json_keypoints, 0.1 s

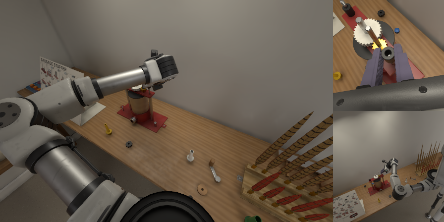R 783 89 263, 64 37 -67, 50 -87 1, 18. Base. Camera 252 1 616, 71 1 -70, 1 -100 0
{"arm": {"points": [705.9, 45.6, 343.7, 773.9, 105.8, 262.9, 792.8, 73.2, 263.4]}, "base": [0.0, 0.0, 0.000]}

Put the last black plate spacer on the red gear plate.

{"arm": {"points": [705.8, 45.8, 340.7, 778.1, 98.5, 260.0, 788.3, 80.8, 260.2]}, "base": [0.1, 0.1, 0.000]}
